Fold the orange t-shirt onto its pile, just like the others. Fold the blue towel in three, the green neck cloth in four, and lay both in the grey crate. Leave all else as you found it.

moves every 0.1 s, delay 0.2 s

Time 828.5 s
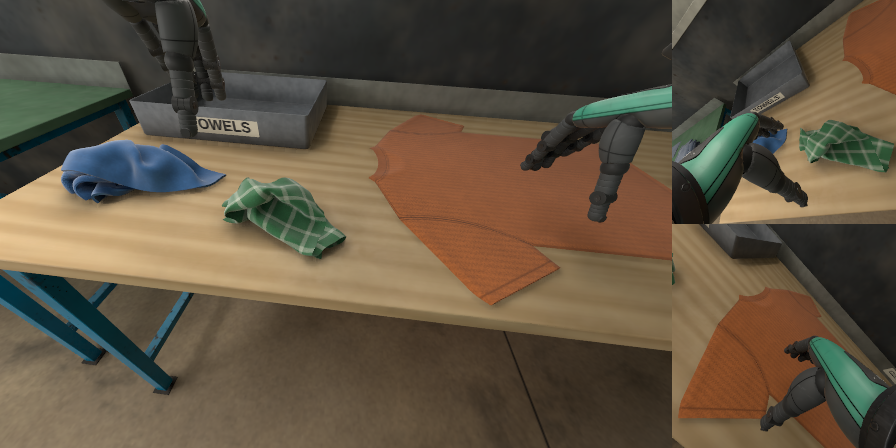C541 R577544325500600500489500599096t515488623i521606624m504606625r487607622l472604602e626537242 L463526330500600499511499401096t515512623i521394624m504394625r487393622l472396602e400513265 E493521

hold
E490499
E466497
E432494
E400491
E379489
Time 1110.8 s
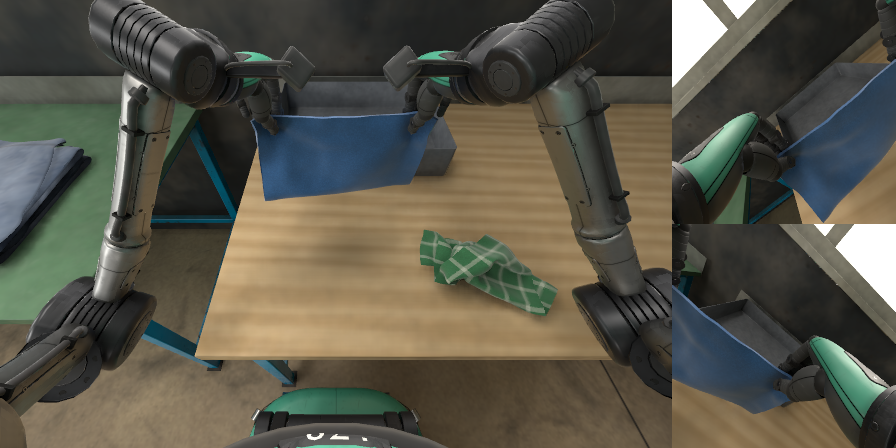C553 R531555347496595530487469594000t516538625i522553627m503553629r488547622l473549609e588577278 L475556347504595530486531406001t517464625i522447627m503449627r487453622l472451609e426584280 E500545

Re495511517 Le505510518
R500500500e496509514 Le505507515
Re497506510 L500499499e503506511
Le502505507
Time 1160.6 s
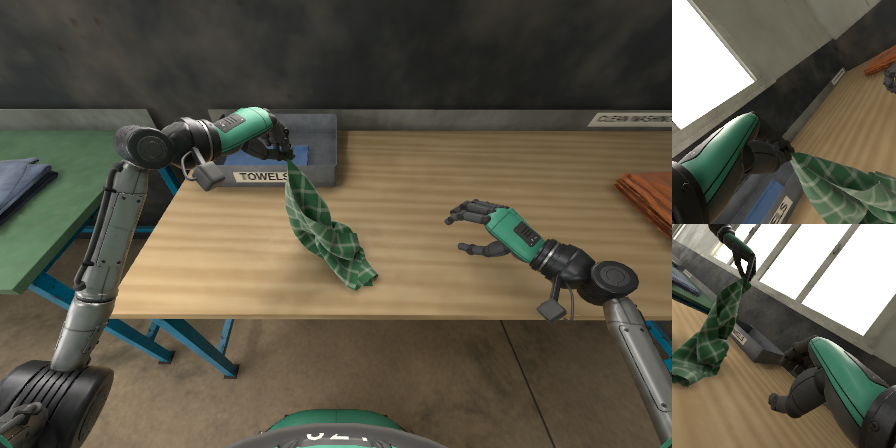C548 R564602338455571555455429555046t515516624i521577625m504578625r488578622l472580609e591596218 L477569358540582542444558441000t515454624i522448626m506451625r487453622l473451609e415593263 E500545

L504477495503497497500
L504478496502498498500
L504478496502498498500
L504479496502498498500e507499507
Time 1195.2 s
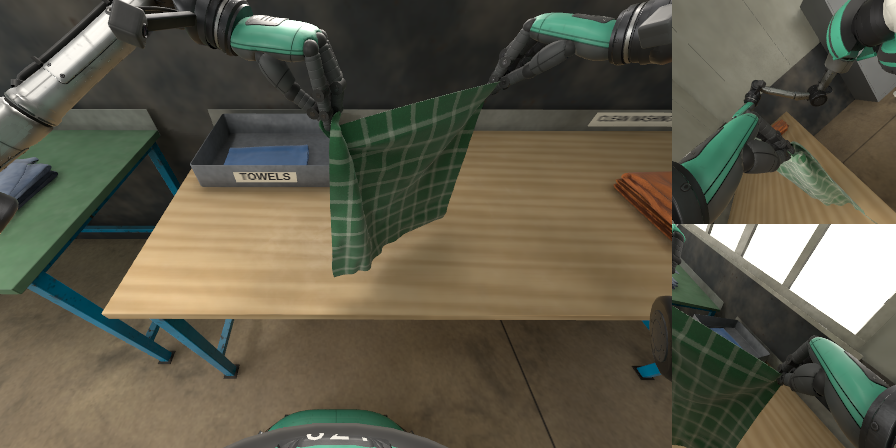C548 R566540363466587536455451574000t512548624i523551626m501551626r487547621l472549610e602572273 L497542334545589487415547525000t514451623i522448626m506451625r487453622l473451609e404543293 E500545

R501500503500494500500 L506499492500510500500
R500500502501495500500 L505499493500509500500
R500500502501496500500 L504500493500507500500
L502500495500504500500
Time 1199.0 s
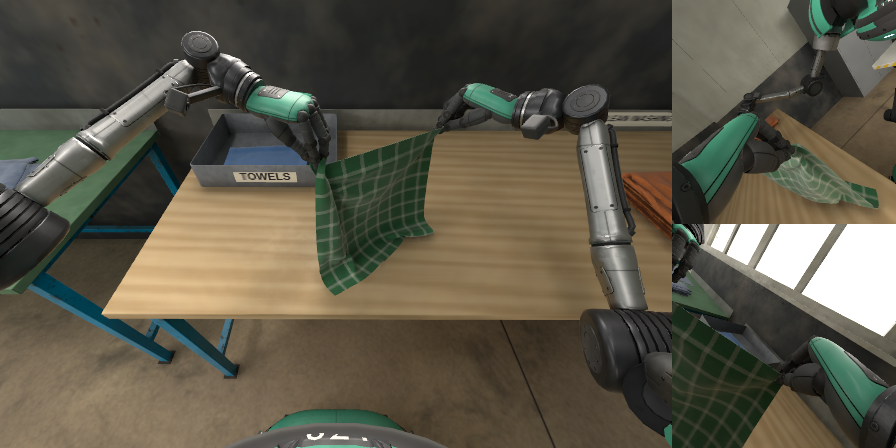C548 R556568381455580540451441564000t512548624i523550626m501551626r487547621l472549610e589582275 L491567347542589485416545530000t514451623i523448626m506451625r487453622l473451609e410551295 E500545

R491515514502500502500 L492514513501496500500e499500499
R491515513503500502500 L492514513501496500500
R492516513503500502500 L492514513500495501500
R492516513503500502500 L492515513500495501500
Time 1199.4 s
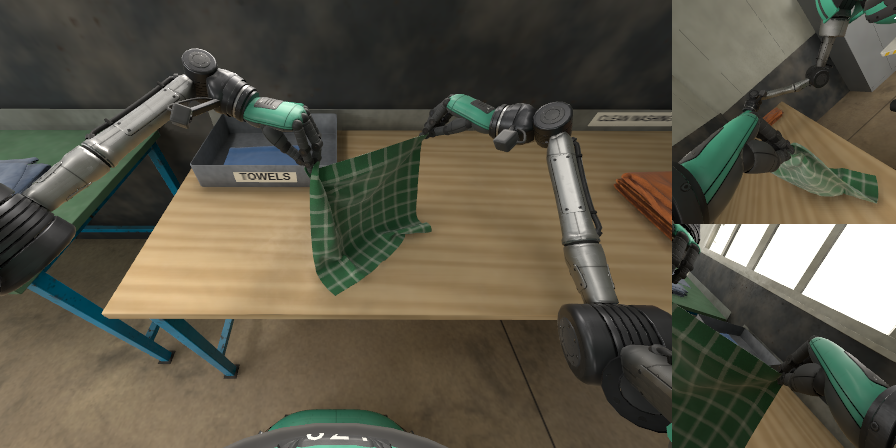C548 R552575388453578542452438562000t512548624i523550626m501551626r487547621l472549610e584583277 L487573353543589488414545524000t514451623i523448626m506451625r487453622l473451609e411552295 E500545

R492515513503501502500 L492514513501495501500
R492514513 L493514512501496501500
R492514512502500501500 L493513512500496501500
R493514511503500501500 L493513512500496500500
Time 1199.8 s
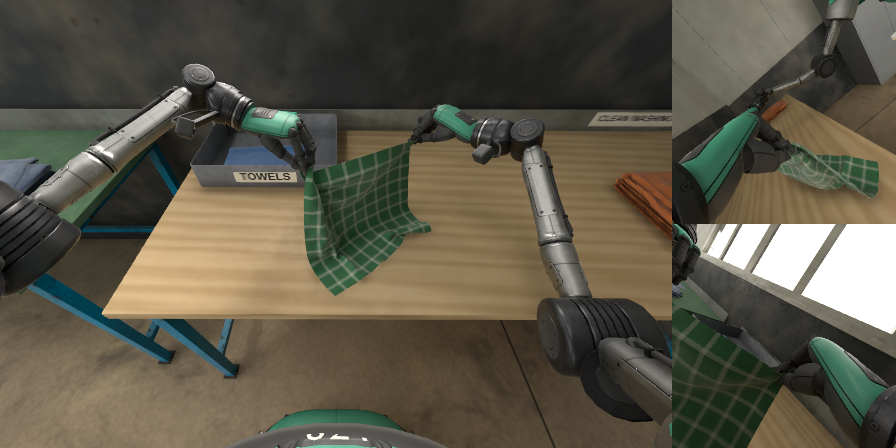C548 R549582394451574545455434560000t512548624i523550626m501551626r487547621l472549610e579584279 L484580359543590491412544518000t514451623i523448626m506451625r487453622l473451609e412554295 E500545

R493514511502500502500 L494513511501496500500
R493513511502500502500 L494512510501496501500
R494512510502500501500 L494511510500497501500
R494511509502500501500 L494511509500497500500
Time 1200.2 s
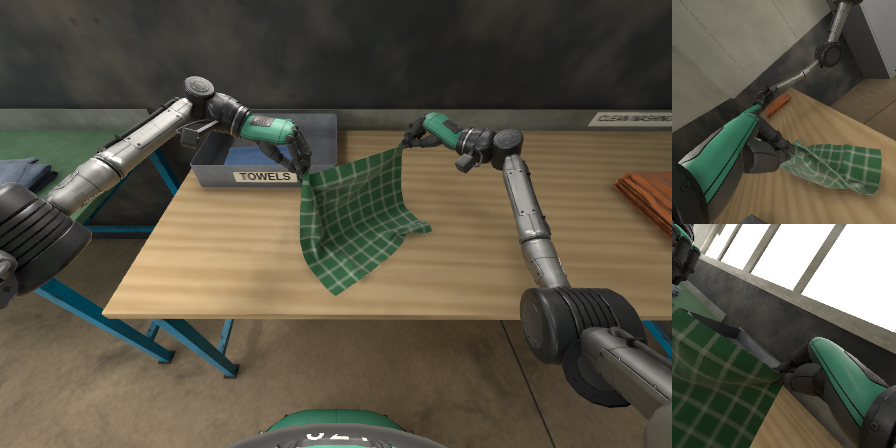C548 R546588400449572547456431558000t512548624i523550626m501551626r487547621l472549610e574582283 L481586364543590494411543513000t514451623i523448626m506451625r487453622l473451609e414555296 E500545

R494511509 L495510509500497500500
R495511508501500501500 L495510508500497501500
R496510507502500501500 L496509507500497501500
R496508507 L496508506
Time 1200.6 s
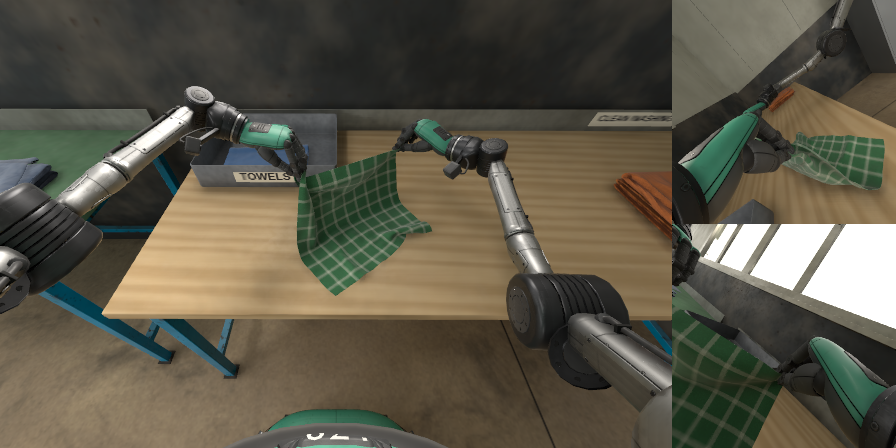C548 R543594404448570549457429556000t512548624i523550626m501551626r487547621l472549610e570580287 L478591369543590495410543509000t514451623i523448626m506451625r487453622l473451609e417556296 E500545

R496507506 L497507505501498500500
R498504503501500500500 L498504503
hold
hold
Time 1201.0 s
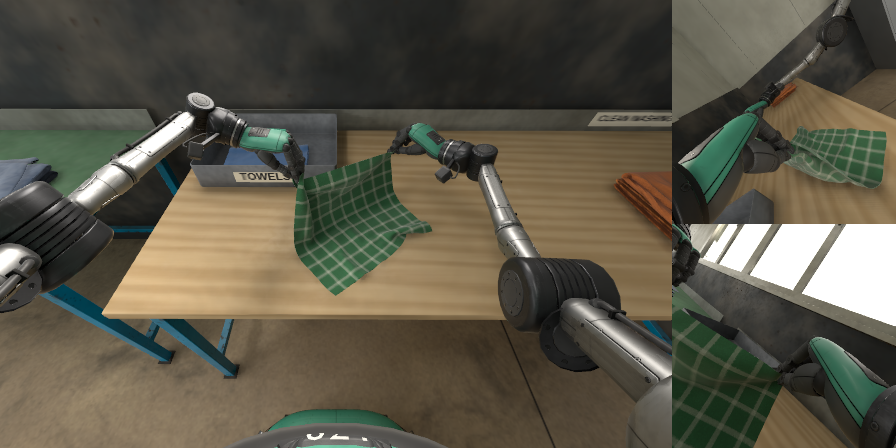C548 R541597407447568550458427555000t512548624i523550626m501551626r487547621l472549610e568576290 L477594371542591497410542506000t514451623i523448626m506451625r487453622l473451609e419556297 E500545

L500499500
hold
hold
hold
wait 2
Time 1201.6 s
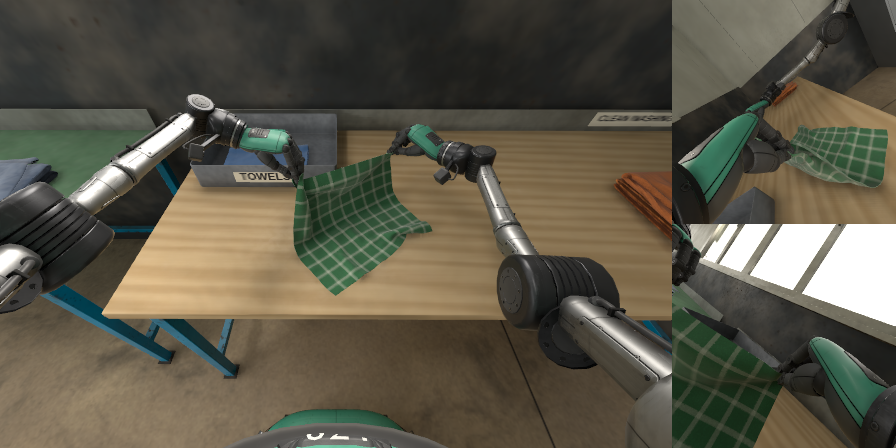C548 R541598408447568551458427554000t512548624i523550626m501551626r487547621l472549610e567576290 L476595372542591498410542506000t514451623i523448626m506451625r487453622l473451609e419556297 E500545

B504500500
B512499500
R500501502 B520498500
B525498500
L501502503499500500500 B528498500
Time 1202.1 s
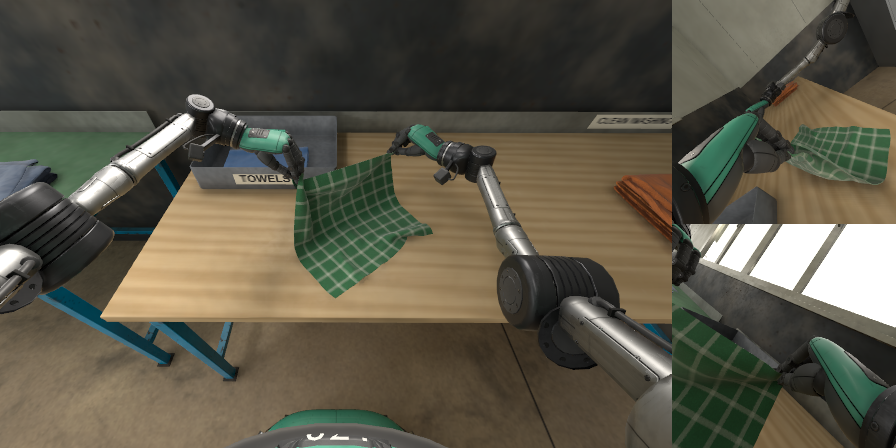C547 R541597408447568551458427554000t512548624i523550626m501551626r487547621l472549610e567576291 L477594372542591498410542506000t514451623i523448626m506451625r487453622l473451609e419556298 E500545

B526498500
B520499500
B512499500
hold
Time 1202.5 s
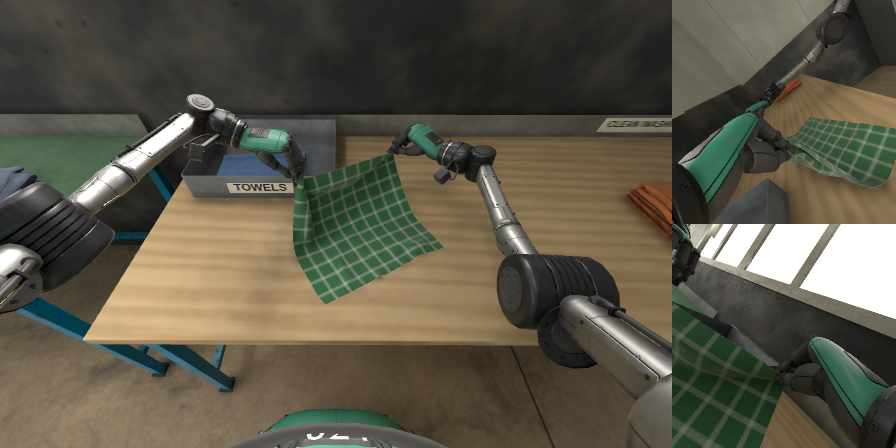C548 R541599407447568551458427554000t512548624i523550626m501551626r487547621l472549610e567576288 L476595371542591497410542506000t514451623i523448626m506451625r487453622l473451609e419556295 E500545

L500498497
hold
hold
hold
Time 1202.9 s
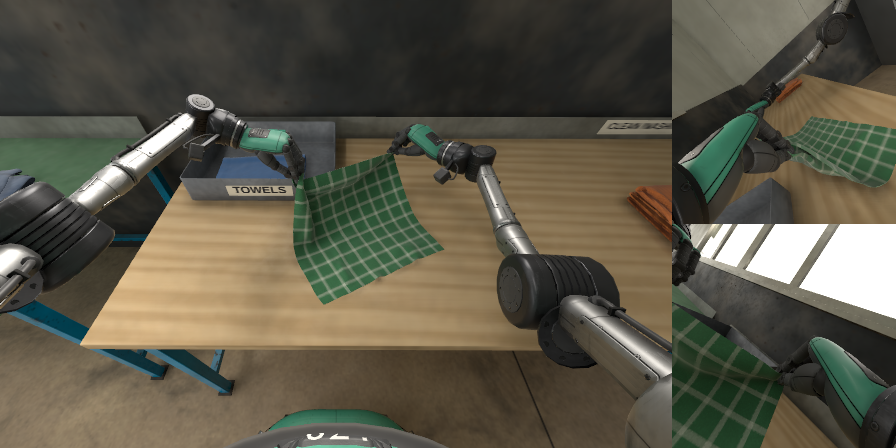C548 R541598408447568551458427554000t512548624i523550626m501551626r487547621l472549610e567576291 L477595372542591497410542506000t514451623i523448626m506451625r487453622l473451609e419556298 E500545

hold
hold
hold
hold
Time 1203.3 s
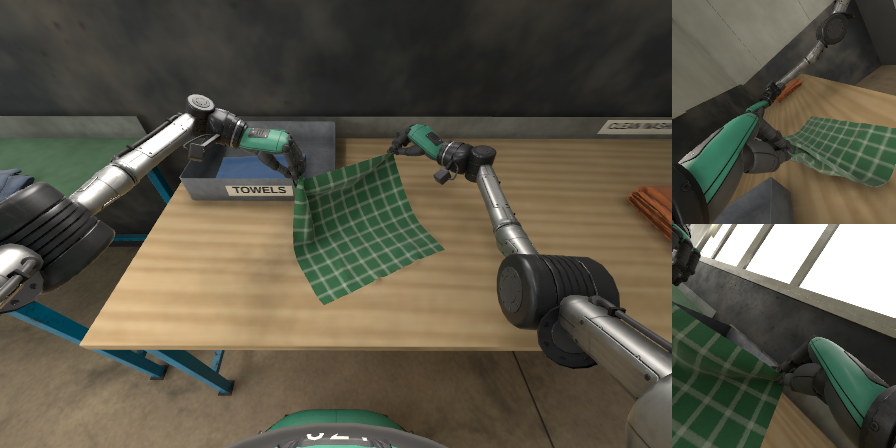C548 R541598408447568551458427554000t512548624i523550626m501551626r487547621l472549610e567576290 L477595372542591497410542506000t514451623i523448626m506451625r487453622l473451609e419556297 E500545

hold
hold
R502501496 L502501496500501500500
R504501491500501500500 L504502491500502500500
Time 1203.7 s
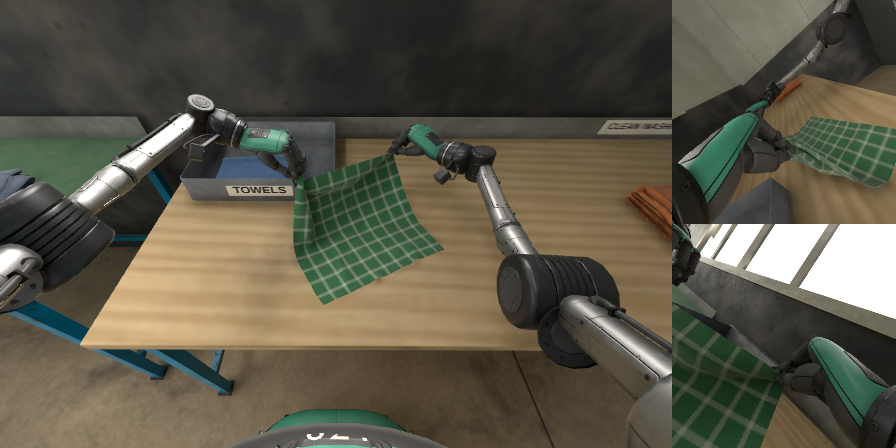C548 R541598408447568551458427554000t512548624i523550626m501551626r487547621l472549610e567576290 L477595372542591497410542506000t514451623i523448626m506451625r487453622l473451609e419556297 E500545

R506502488 L505503488500502501500
R507502487500501500500 L505503488500502501500
R507502486500501499500 L506503487500503501500
R507503486 L507504486500503500500
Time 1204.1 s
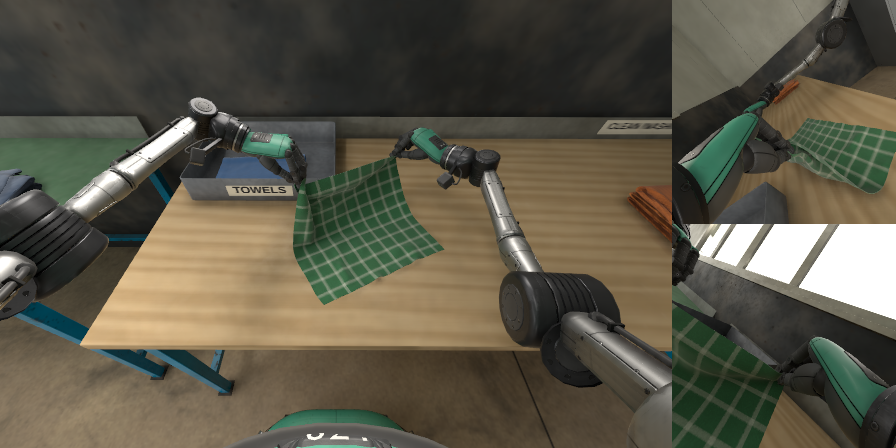C548 R543599403448568551459427555000t512548624i523550626m501551626r487547621l472549610e569582285 L479596367541591496409541509000t514451623i523448626m506451625r487453622l473451609e416558295 E500545

R507503485500501500500 L508505485500503500500
R508504484500501500500 L508505484500504501500
R509505483500501500500 L508506484500504501500
R509505482500501500500 L509506483500505501500
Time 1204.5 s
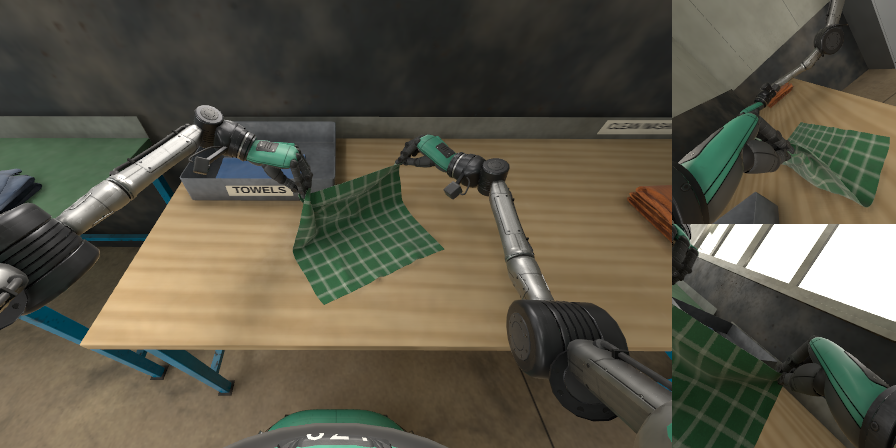C548 R546600397450569552459428555000t512548624i523550626m501551626r487547621l472549610e571587280 L481598362540591494410541513000t514451623i523448626m506451625r487453622l473451609e414560293 E500545

R510506482 L510507482500505501500
R510506482 L510507483500505501500
R510507482499500500500 L510508483500505502500e497501497
R510508481499500499500 L510509482500506502500
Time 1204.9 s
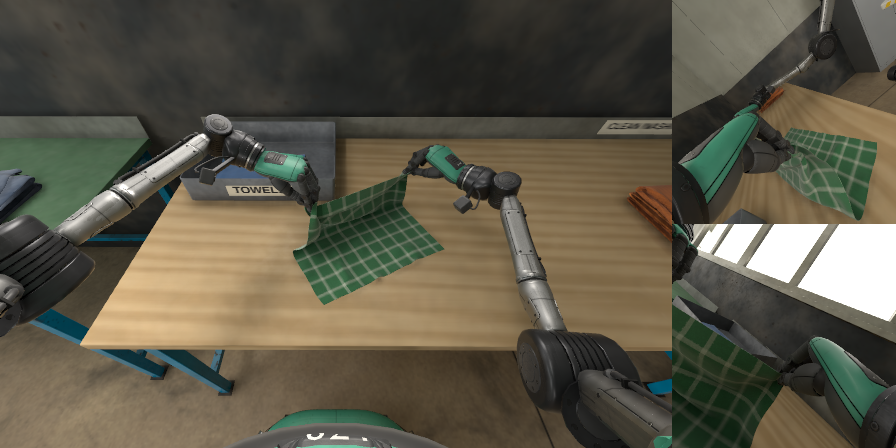C548 R551603389451569553459428556000t512548624i523551626m501550626r487547621l472549610e574593270 L486602353538592492410539520000t514451623i523448626m506451625r487453622l473451609e412563291 E500545

R510509481 L510509482501505501500
R510510481499500500500 L510511482501505501500
R510510482 L509512483500505501500
R510511482499499500500 L510514483500505502500
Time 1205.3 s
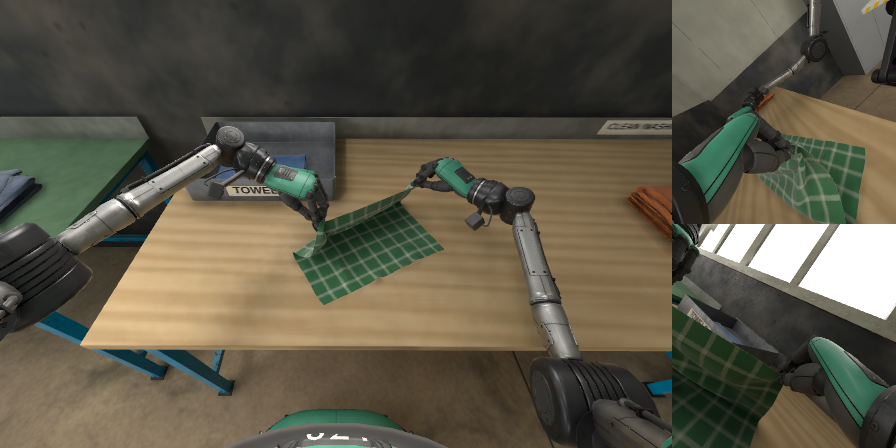C548 R555607381452570552458429557000t512548624i523551626m501550626r487547621l472549610e577597262 L490606346535593490411536527000t514451623i522448626m506450625r487453622l473451609e411565290 E500545

R510513482 L510514483500505502500
R510514483499500499500 L509514484500504501500
R509514484 L508515485501504501500
R508514484 L508515485501504501500
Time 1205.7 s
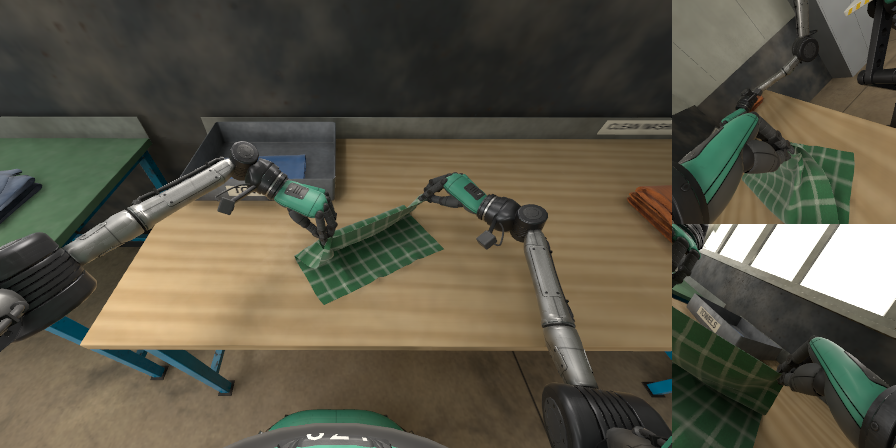C548 R559612374452571551458430557000t512548624i523551626m501550626r487547621l472549610e578598257 L493611339532594488412535533000t514451623i522448626m506450625r487453622l473451609e411567289 E500545

R507515485499500500500 L508515486500504501500
R507515486 L507516487500503502500e502503499
R507515487 L507516488501503502500e501502500
R506515488499499500500 L506515489501503501500
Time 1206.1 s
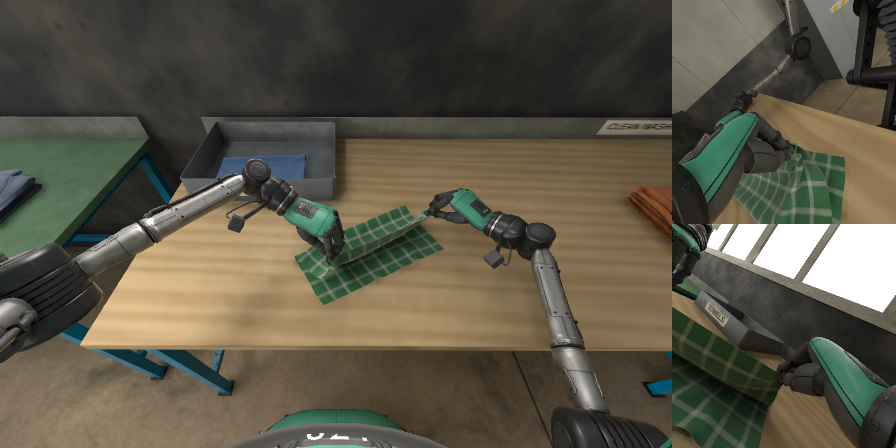C548 R562618367453572551457431558000t513548624i523551626m501550626r487547621l472549610e579600250 L497618333530594487414533538000t514451623i522448626m506450625r487453622l473451609e412570287 E500545

R506515489 L506515489500503501500
R506514490499500499500 L505514490500503501500
R505515490 L505514491
R504514491 L505514492501501501500
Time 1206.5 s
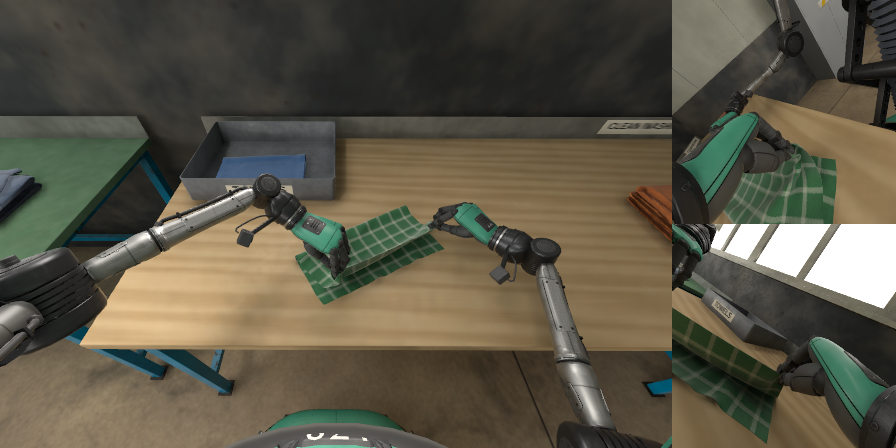C548 R565624362452573550457431559000t512548624i523551626m501550626r487547621l472549610e579601246 L500625328527595486415531542000t514451623i522448626m506450625r487453622l473451609e413571287 E500545

R504512493499500500500 L504513492501501501500
R504511493 L503512493500502500500
R503511494499500499500 L503511494500502500500
R502510495 L503509495
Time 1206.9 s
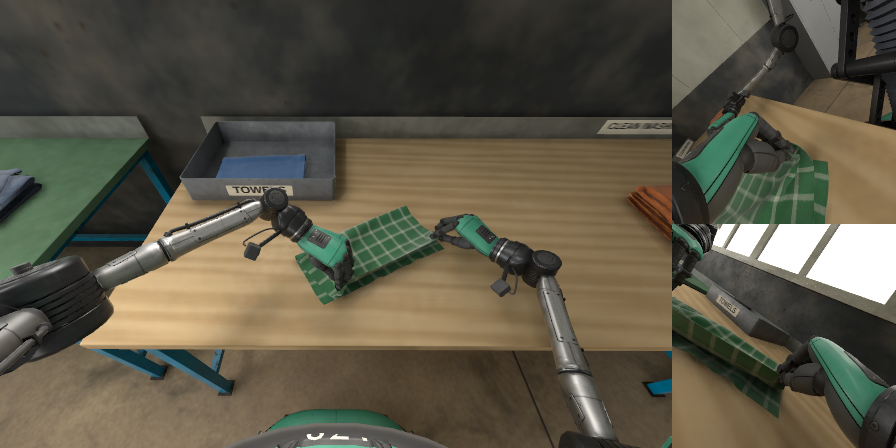C548 R567630358453573549457432560000t513548624i523551626m501550626r487547621l472549610e578602244 L501631324526596486415530544000t514451623i522448626m506450625r487453622l473451609e415574286 E500545

R501505497 L501505497
hold
R500500500
hold
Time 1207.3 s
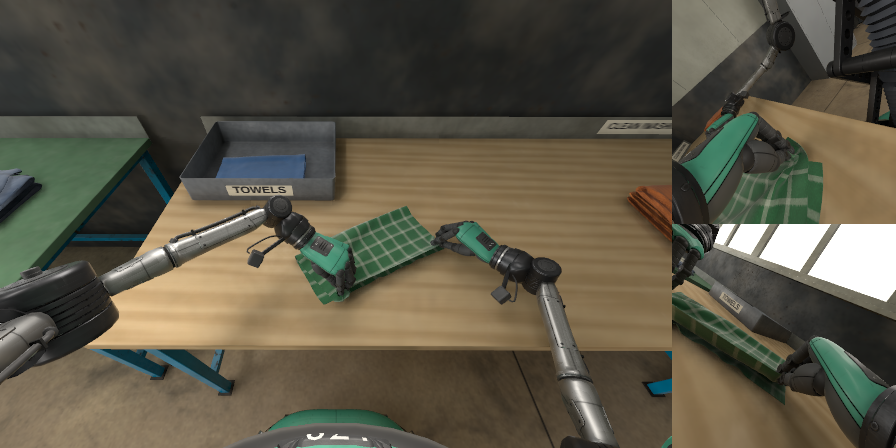C548 R568634356454574549456433560000t513548624i523551626m501550626r487547621l472549610e578602243 L502634323526596486416529545000t514451623i522448626m506450625r487453622l473451609e416576285 E500545

hold
hold
R500499500
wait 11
R500500500 L499502500i496522489
R500501500 L499504499t504476487i497515494m499506496r500497500l499497501
R500502500 Lt502497497i499502499m498495500r500492500l498491501
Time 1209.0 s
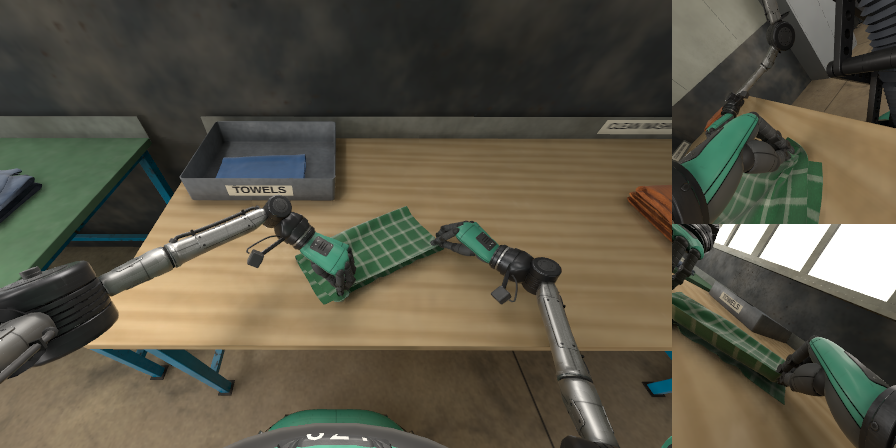C548 R568634356454574549456433560000t513548624i523551626m502549626r487547621l472549610e578602243 L502634323526596486416529545000t514451623i523448626m506450625r487453622l473451609e416576285 E500545

R500502500 Lt501517501i499490499m499491500r499484500l499485501
Lt502520501i499487499m499488500r500487500l500489500
R500501500 L499500500t502522502i499488498m500489501r500491500
L497501498t501510501l501495499
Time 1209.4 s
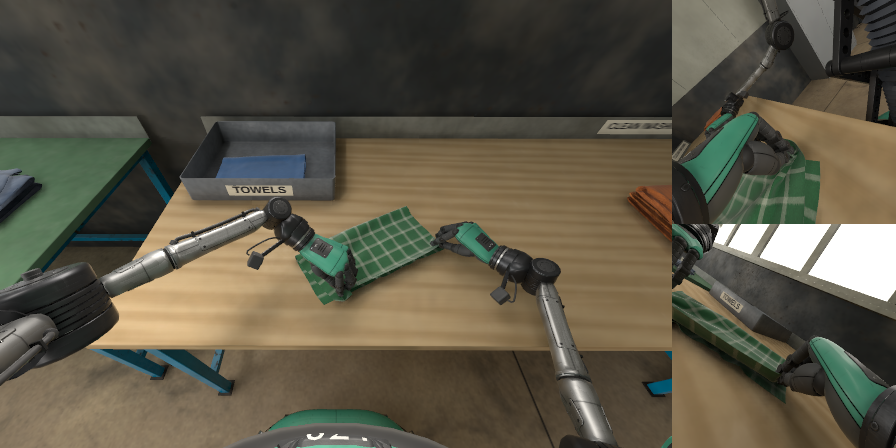C548 R568635357454574549456433560000t513548624i523551626m502549626r487547621l472549610e578602243 L502635322526596486416530545000t513454622i522446627m504447625r487444622l471442610e416576285 E500545

L495501496t500502500i500499500
L493500494t500498500
L491500493
L490500493
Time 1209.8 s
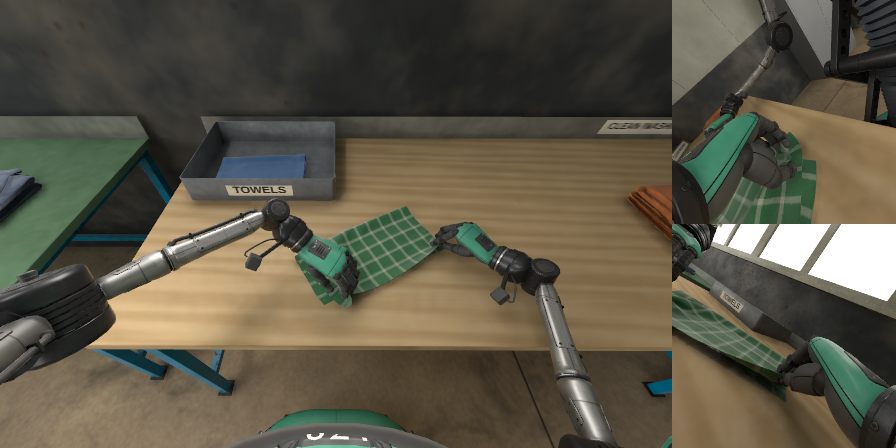C548 R568635357454574549456433560000t513548624i523551626m502549626r487547621l472549610e578602243 L501636321526596486416529545023t515473624i521435625m504436626r487436622l472434609e415576284 E500545

L489500494
L488500494
L488499494
L487499494e488495495
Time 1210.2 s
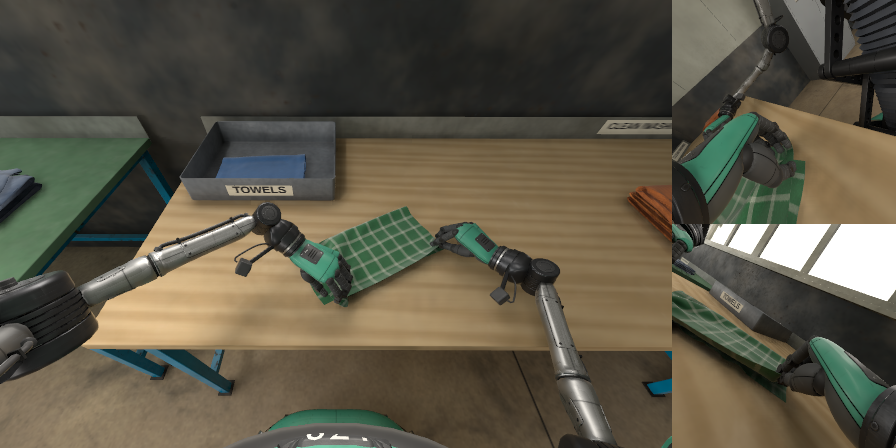C548 R568635357454574549456433560000t513548624i523551626m502549626r487547621l472549610e578602243 L496636319526596486416529545021t515471624i521436625m504435626r487436622l472433609e410576282 E500545

L487500494
L488500494
L488500494
L489500494
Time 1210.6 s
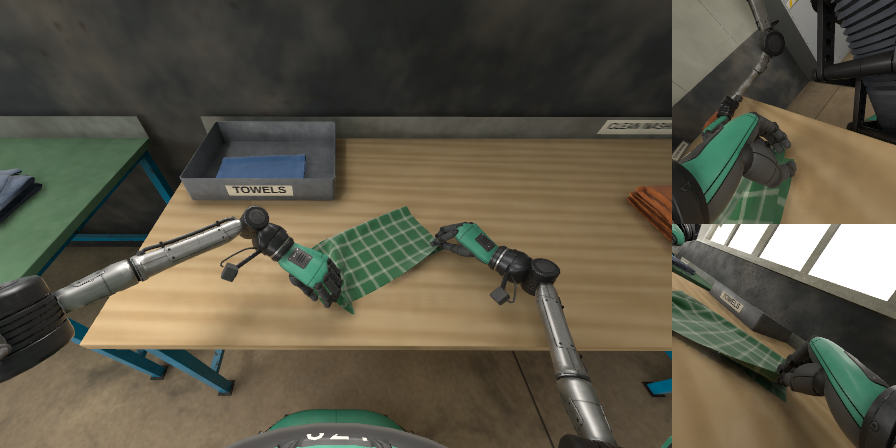C548 R568635357454574549456433560000t513548624i523551626m502549626r487547621l472549610e578602243 L491636316526596486416529545021t515471624i521436625m504435626r487436622l472433609e405574279 E500545

L490498495
L489493497
L489486498
L491480498
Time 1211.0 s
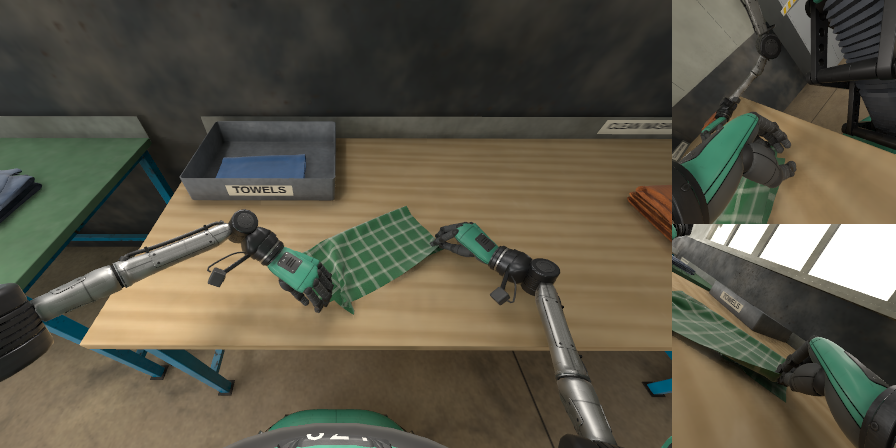C548 R568635357454574549456433560000t513548624i523551626m502549626r487547621l472549610e578602243 L486635314526596486416529545021t515471624i521436625m504435626r487436622l472433609e401574276 E500545

L494478498
L497486499
hold
hold
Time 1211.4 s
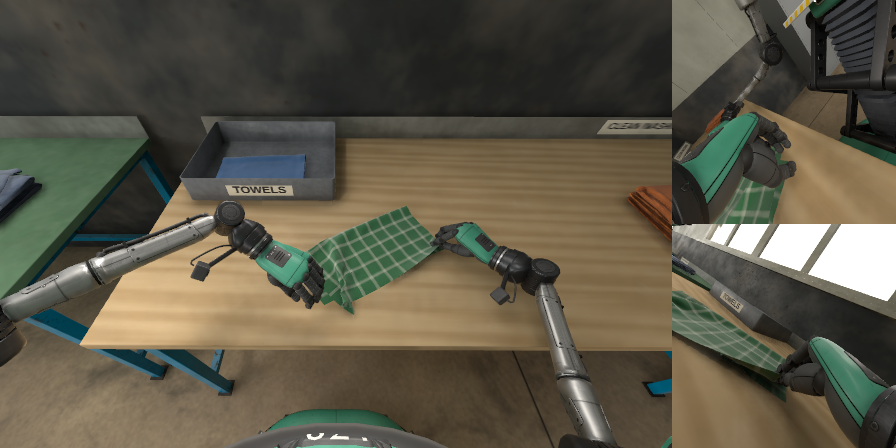C548 R568635357454574549456433560000t513548624i523551626m502549626r487547621l472549610e578602243 L482627313526596486416529545021t515471624i521436625m504435626r487436622l472433609e396570274 E500545

hold
hold
L504498502501497501500t500503500i500497500m500497499r500496500l500497500
L508496505501493503500t500507500i500493500m500493499r500493500l500493500
L510495508501491504500m500494500
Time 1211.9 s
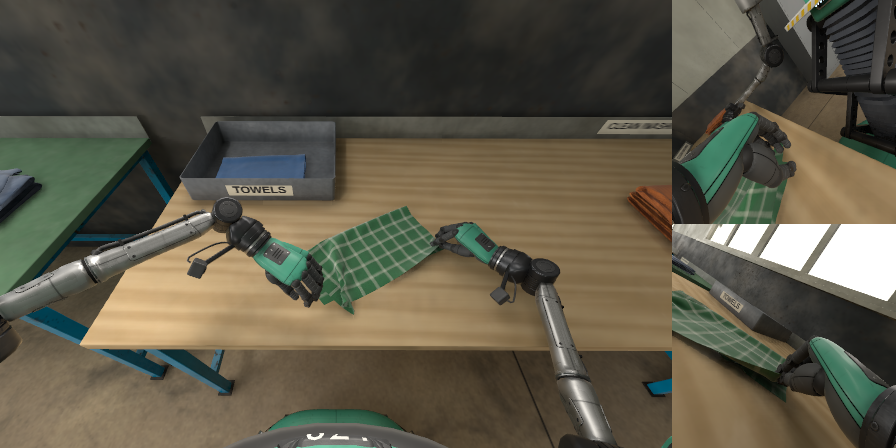C548 R568635357454574549456433560000t513548624i523551626m502549626r487547621l472549610e578602243 L482627313526596486416529545021t515471624i521435625m504435626r487435622l472433609e397570274 E500545

L512495509501490503500
L513496510502488503500e500495504
L514498511502487504500
L515498511502486505500
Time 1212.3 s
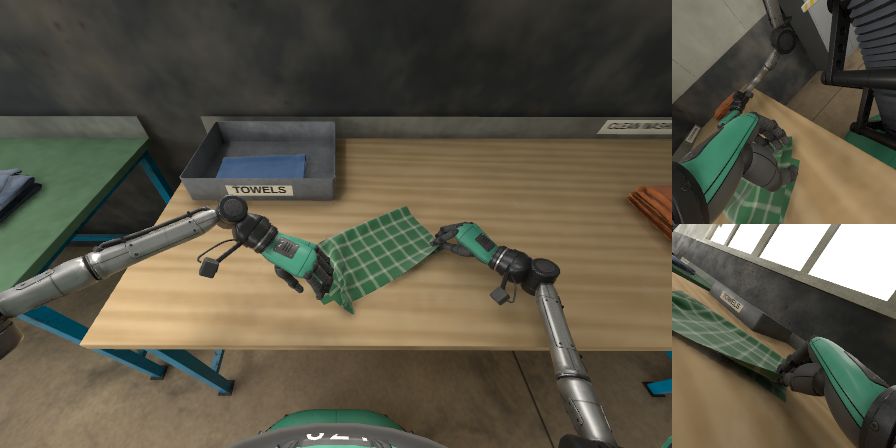C548 R568635357454574549456433560000t513548624i523551626m502549626r487547621l472549610e578602243 L487625317522597491409524533034t515478624i521429625m504429625r487429622l472426609e397569275 E500545

L515499512502486505500
L515500512501486504500
L515501512501486504500
L514503512500486504500
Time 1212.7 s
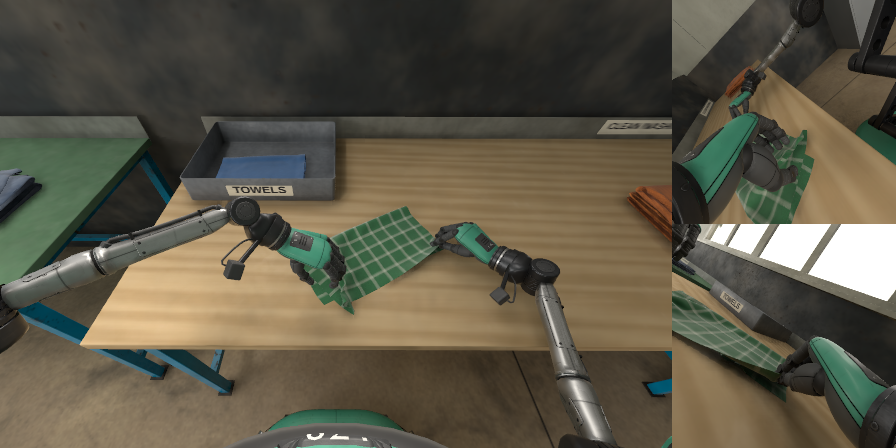C548 R568635357454574549456433560000t513548624i523551626m502549626r487547621l472549610e578602243 L493625322516599497402516514034t515478624i521429625m504429625r487429622l472426609e398568278 E500545

L513505511500487504500
L512506511500488504500
L511507510500489504500
L508507509501490504500
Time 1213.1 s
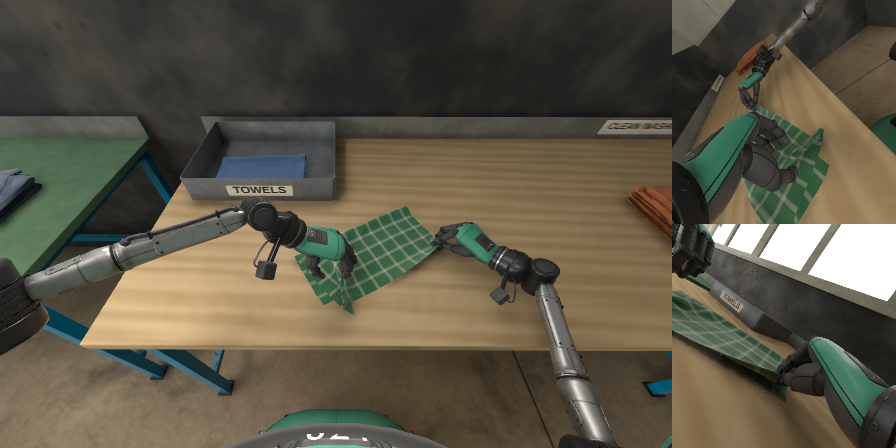C548 R568635357454574549456433560000t513548624i523551626m502549626r487547621l472549610e578602243 L499627327510600500401510494034t515478624i521429625m504429625r487429622l472426609e402568281 E500545

L507505507501492503500
L504503503
hold
hold
